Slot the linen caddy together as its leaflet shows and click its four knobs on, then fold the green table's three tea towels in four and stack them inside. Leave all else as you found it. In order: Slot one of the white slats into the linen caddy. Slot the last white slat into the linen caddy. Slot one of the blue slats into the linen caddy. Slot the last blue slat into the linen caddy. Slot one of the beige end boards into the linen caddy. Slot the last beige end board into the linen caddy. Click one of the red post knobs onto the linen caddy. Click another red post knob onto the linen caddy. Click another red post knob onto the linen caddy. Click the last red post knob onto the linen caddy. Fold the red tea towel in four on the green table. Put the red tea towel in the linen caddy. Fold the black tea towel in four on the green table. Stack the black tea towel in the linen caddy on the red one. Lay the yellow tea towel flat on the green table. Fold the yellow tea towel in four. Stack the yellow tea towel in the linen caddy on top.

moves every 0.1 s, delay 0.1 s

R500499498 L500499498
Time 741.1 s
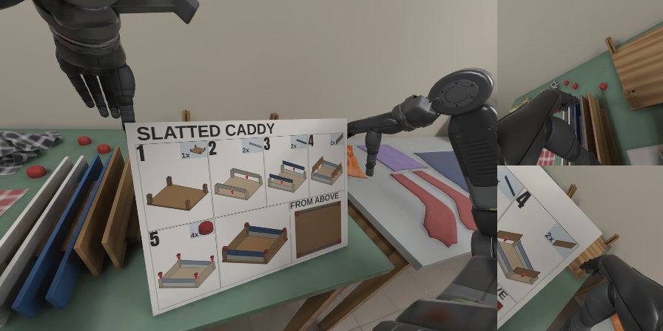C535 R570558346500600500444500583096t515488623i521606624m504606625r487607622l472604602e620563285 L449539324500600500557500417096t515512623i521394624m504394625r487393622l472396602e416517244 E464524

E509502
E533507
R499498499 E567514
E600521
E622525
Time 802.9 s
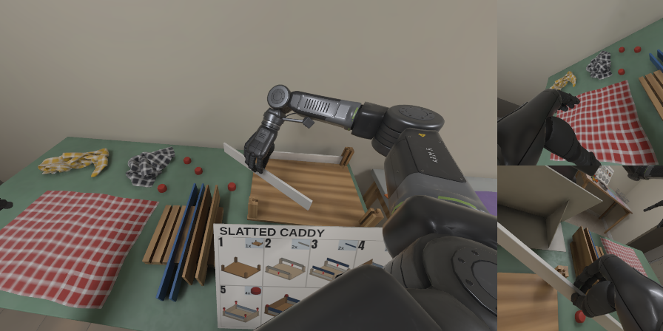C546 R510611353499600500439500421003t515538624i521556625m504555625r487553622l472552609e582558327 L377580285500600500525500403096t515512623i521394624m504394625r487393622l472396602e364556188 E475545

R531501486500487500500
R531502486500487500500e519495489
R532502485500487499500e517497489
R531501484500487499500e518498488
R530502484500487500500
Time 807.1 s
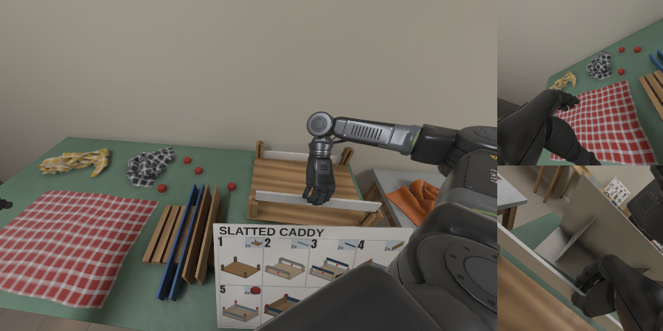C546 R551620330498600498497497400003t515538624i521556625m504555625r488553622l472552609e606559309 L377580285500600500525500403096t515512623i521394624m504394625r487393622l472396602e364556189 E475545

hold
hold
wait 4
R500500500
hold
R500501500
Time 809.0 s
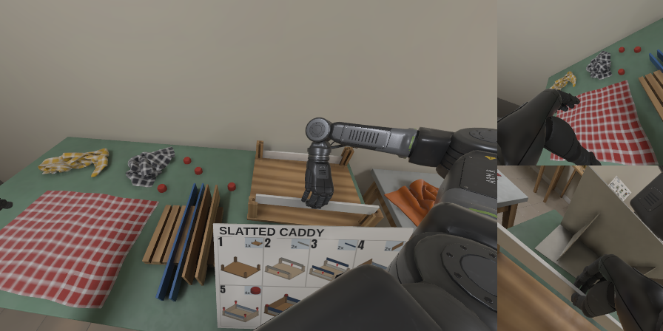C546 R551624329498600498497497400003t515537624i521556625m504555626r488553622l472552609e606560309 L377580285500600500525500403096t515512623i521394624m504394625r487393622l472396602e364556189 E475545

R500501500
R500501500
hold
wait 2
R500500500
R500501500
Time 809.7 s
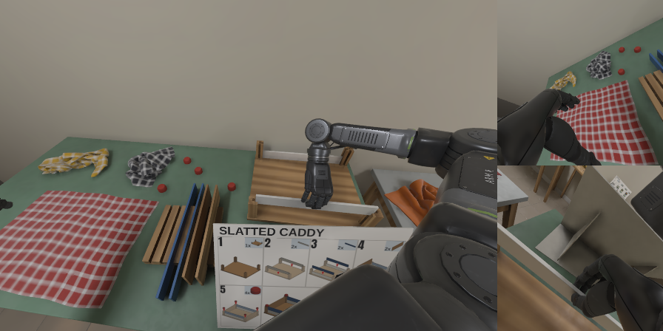C546 R551625330498600498497497400003t515537624i521556625m504555626r488553622l472552609e606560309 L377580285500600500525500403096t515512623i521394624m504394625r487393622l472396602e364556189 E475545

R500502500
R500502500
R500503499
R500504499
R500505500
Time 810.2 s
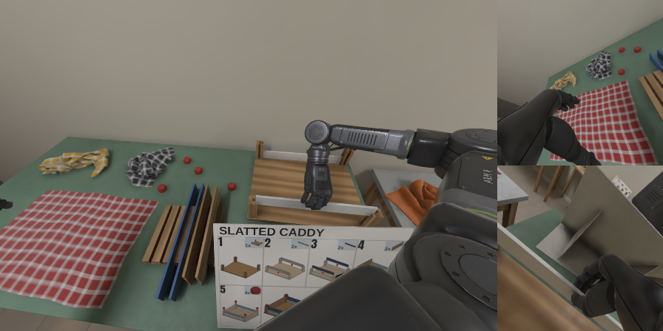C546 R551626330498600498497498400003t515537624i521556625m504555626r488553622l472552609e606560310 L377580285500600500525500403096t515512623i521394624m504394625r487393622l472396602e364556189 E475545

R500505500
R500505500
R500505500
R500505500
R501505500
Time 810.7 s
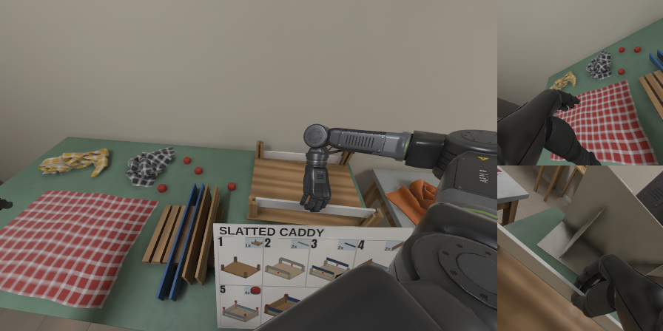C546 R551629330498600497497497400003t515537624i521556625m504555626r488553622l472552609e605561310 L377580285500600500525500403096t515512623i521394624m504394625r487393622l472396602e364556189 E475545

R501504500
R500504500
R500505500
R500505500e498499502
R500505500e498499502
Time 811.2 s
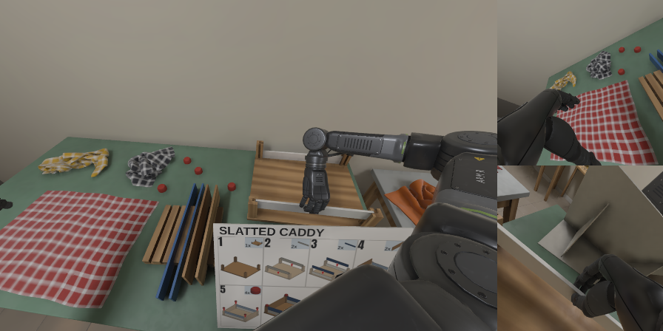C546 R551633330498600498497497400003t515537624i521556625m504555626r488553622l472552609e605562310 L377580285500600500525500403096t515512623i521394624m504394625r487393622l472396602e364556189 E475545

R499505500e498500502
R500505499e499501501
R500504500
R500504500
R500505499
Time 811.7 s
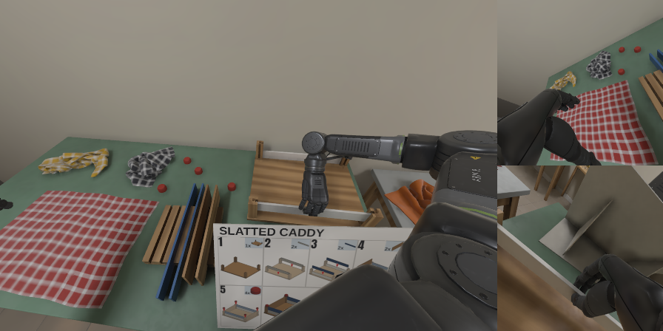C546 R551636330498600498497498400003t515537624i521556625m504555626r488553622l472552609e604562311 L377580285500600500525500403096t515512623i521394624m504394625r487393622l472396602e364556188 E475545

R500505499
R500505500
R500505500
R500505500
R500504500
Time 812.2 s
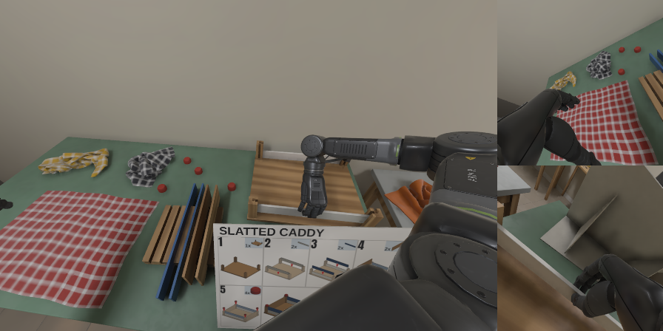C546 R551639329498600497497497400003t515537624i521556625m504555626r488553622l472552609e603563312 L377580285500600500525500403096t515512623i521394624m504394625r487393622l472396602e364556188 E475545

R500504500
R500505500
R500505500
R500505499
R500504499
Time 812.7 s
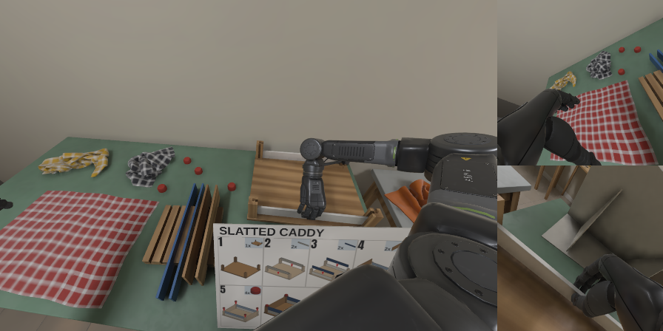C546 R551642330498600497497497400003t515537624i521556625m504555626r488553622l472552609e603564312 L377580285500600500525500403096t515512623i521394624m504394625r487393622l472396602e364556189 E475545

R500504500
R500505500
R500505500
R500505500
R500499500
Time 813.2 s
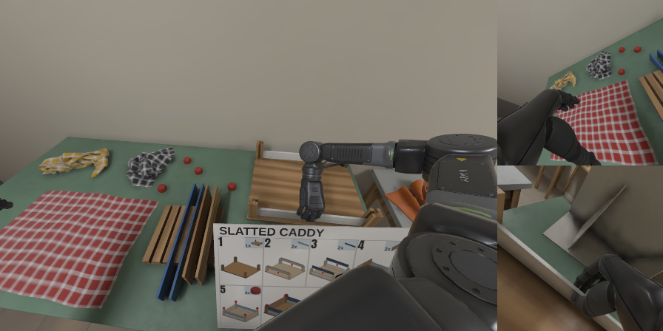C546 R551644330498600498497497400003t515537624i521556625m504555626r488553622l472552609e602565313 L377580285500600500525500403096t515512623i521394624m504394625r487393622l472396602e364556189 E475545

hold
hold
hold
hold
Rt500515494i499490496m500498499r500497498
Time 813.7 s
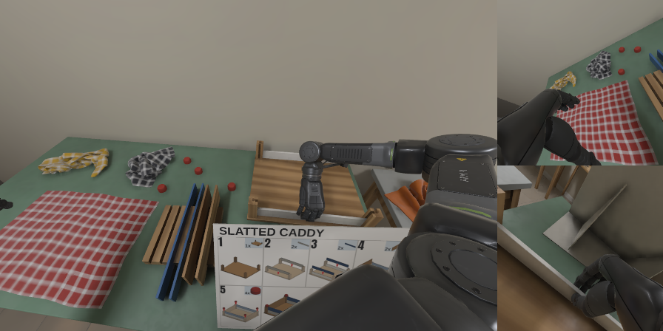C546 R551644329498600498497497400003t515537624i521556625m504555626r488553622l472552609e602565312 L377580285500600500525500403096t515512623i521394624m504394625r487393622l472396602e364556188 E475545

Rt500509497i499494498m500499499r500498499
Rt500501500i500499500m500499500r500499500
Rt500499500i500501500m500501500r500501500l500501500
Rt500498500i500502500m500502500r500502500l500502500
Rt500498500i500502500m500503500r500503500l500503500
Rt500498500i500503500m500503500r500503500l500504500
Rt500497500i500503500m500503500r500504500l500504500
Rt500498500i500503500m500504500r500506500l501506500
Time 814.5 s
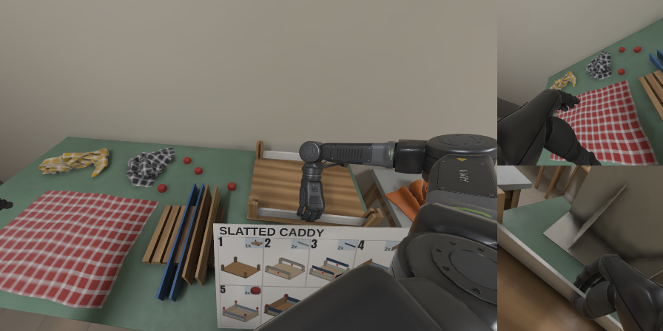C546 R551644330498600498497498400010t515534624i521559626m504559626r487557622l472555609e602565312 L377580285500600500525500403096t515512623i521394624m504394625r487393622l472396602e364556188 E475545

Rl501507500
Rl500507500
hold
hold
R500492499
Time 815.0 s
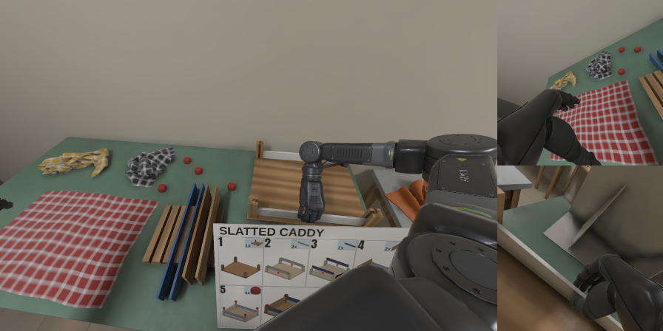C546 R551644330498600498497498400015t515532624i521562626m504562626r487562622l472564609e602565312 L377580285500600500525500403096t515512623i521394624m504394625r487393622l472396602e364556189 E475545

R500484499
R500474500500501500500
R499467501500502500500
R493462506500506499500
R486462511501509499500
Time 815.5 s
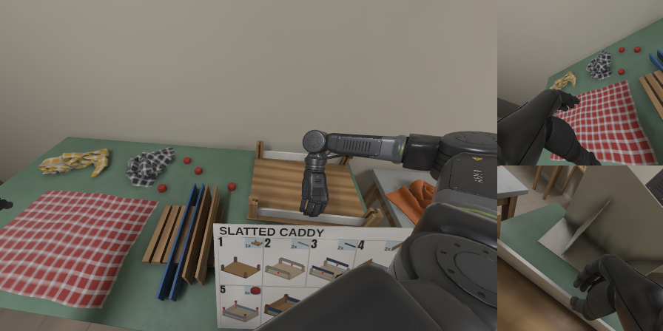C546 R551635330498600498496498400015t515532624i521562626m504562626r487562622l472565609e604562310 L377580285500600500525500403096t515512623i521394624m504394625r487393622l472396602e364556188 E475545

R478465517501511499500
R474471518501511498500
R469478518500513499500
R466483516500515499500e482495516
R462488515500516500500
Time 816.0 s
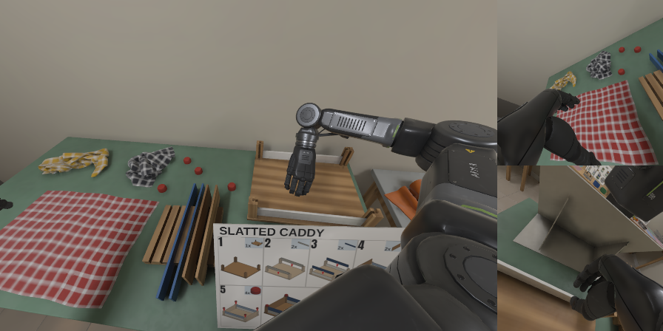C546 R538617339500600499473499404015t515532624i521562626m504562626r487562622l472565609e600560315 L377580285500600500525500403096t515512623i521394624m504394625r487393622l472396602e364556188 E475545

R461490515501516500500
R459492514501516500500
R458493513500516500500
R457494512500516501500
R457494511501516501500e477498513
